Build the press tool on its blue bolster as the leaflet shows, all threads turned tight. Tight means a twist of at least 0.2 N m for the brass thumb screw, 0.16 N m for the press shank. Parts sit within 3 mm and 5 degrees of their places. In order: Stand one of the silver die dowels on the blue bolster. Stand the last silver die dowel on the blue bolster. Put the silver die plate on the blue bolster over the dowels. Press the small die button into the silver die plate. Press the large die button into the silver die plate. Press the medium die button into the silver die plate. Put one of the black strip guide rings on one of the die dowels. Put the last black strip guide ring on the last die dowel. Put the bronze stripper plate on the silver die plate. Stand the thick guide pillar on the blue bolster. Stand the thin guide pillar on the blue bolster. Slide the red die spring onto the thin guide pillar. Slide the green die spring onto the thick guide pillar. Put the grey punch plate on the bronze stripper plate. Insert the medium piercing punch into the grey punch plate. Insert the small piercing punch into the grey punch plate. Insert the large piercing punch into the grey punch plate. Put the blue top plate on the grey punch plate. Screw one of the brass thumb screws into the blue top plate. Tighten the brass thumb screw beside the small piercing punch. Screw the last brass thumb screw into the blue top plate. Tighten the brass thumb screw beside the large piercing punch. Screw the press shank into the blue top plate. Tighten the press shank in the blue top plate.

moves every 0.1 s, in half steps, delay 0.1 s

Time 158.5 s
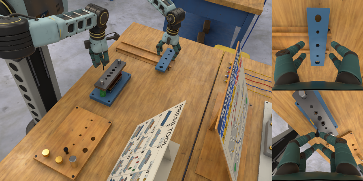C549 R474662427500600499547499412007t519488630i519511630m481507630r481496631e428592367 L557688482500600500590500457066t519541631i519459631m481459631r481541631e501613530

R497510501
R498508499
R498506499
hold
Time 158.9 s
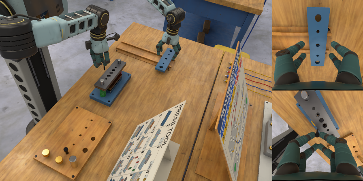C549 R474663428500600500548500412007t519488630i519511630m481507630r481496631e429592368 L557688482500600500590500457066t519541631i519459631m481459631r481541631e501613530

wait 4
R496500499
hold
hold
R507500504
R520502510
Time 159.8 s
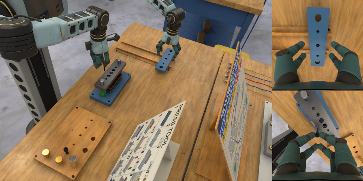C549 R474664428500600500548500412007t519488630i519511630m481507630r481496631e429593368 L557688482500600500590500457066t519541631i519459631m481459631r481541631e501613530

R538504520502500501500
R549506525
R547512525
R536518519
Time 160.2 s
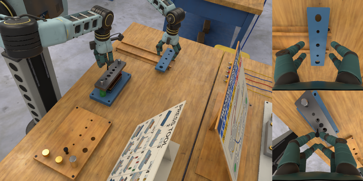C549 R479664430499600500548501412007t519488630i519511630m481507630r481496631e432594371 L557688482500600500590500457066t519541631i519459631m481459631r481541631e501613530

R521520513
R509520505
R501518503
R498516499
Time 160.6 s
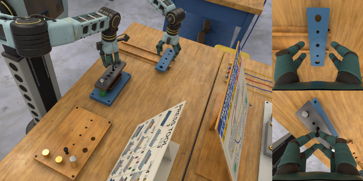C549 R484667433499600500548501412007t519488630i519511630m481507630r481496631e436596375 L557688482500600500590500457066t519541631i519459631m481459631r481541631e501613530

R498512499
R498508499
hold
hold
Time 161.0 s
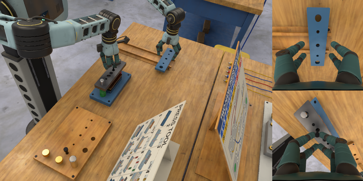C549 R484670433499600501548501412007t519488630i519511630m481507630r481496631e436597375 L557688482500600500590500457066t519541631i519459631m481459631r481541631e501613530

hold
R496506499
R496514499
R496524499
R496528499
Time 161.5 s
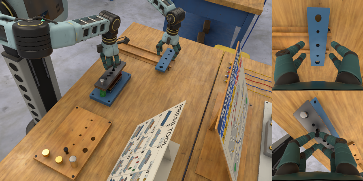C549 R484671433500600501548501412007t519488630i519511630m481507630r481496631e437598375 L557688482500600500590500457066t519541631i519459631m481459631r481541631e501613530

R498526499
R498520499t500505498i500491496m500491496r500509495
Rt500502500i500497499m500497499r500503499
Rt500499500i500501500m500501500r500499500
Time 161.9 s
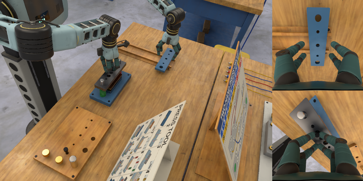C549 R484675433499600501548501412007t519488630i519511630m481507630r481496631e437600375 L557688482500600500590500457066t519541631i519459631m481459631r481541631e501613530

Rt500497500i500503500m500503500r500497500
Rt500495500i500505500m500505500r500495500
Rt500493500i500507500m500509500r500488500
Rt500496500i500504500
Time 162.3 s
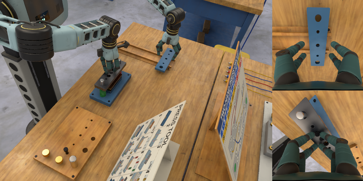C549 R484676433500600501548501412013t519485631i519514631m481510631r481493631e437600375 L557688482500600500590500457066t519541631i519459631m481459631r481541631e501613530

Rt500499500m500506500
Rr500496500
hold
hold
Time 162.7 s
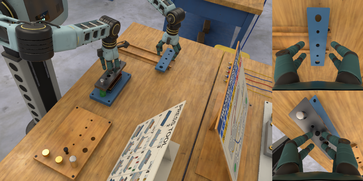C549 R484676433500600501548501412021t519481631i519518631m481518631r481482631e437600375 L557688482500600500590500457066t519541631i519459631m481459631r481541631e501613530

R496492499t500488500i500513500m500513500r500487500
R496484499t500477500i500524500m500524500r500476500
R498472499500496500500t500479500
R499466497500490500500
R499470496500474500500
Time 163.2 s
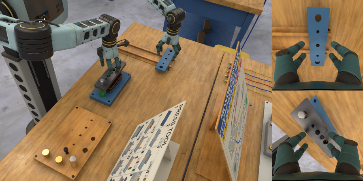C549 R484673433499600501549501413061t519460631i519538631m481538631r481462631e437599375 L557688482500600500590500457066t519541631i519459631m481459631r481541631e501613530

R500480492500456500500
R503490490500442500500e497496497
R504496489501434498500
R504498489499432497500
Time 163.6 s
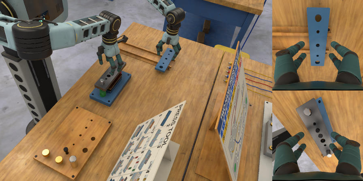C549 R485670432499600501567501426067t519458631i519541631m481542631r481458631e436598375 L557688482500600500590500457066t519541631i519459631m481459631r481541631e501613530

R503500490499436497500
R502506492498448499500
R502512494500464500500
R499516496500480500500
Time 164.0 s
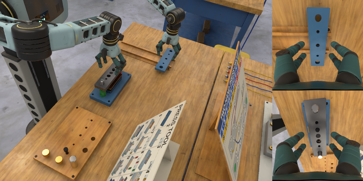C549 R486671430500600500587500452067t519458631i519542631m481542631r481458631e436598374 L557688482500600500590500457066t519541631i519459631m481459631r481541631e501613530

R499518497
R496522499
R496530501
R496544499
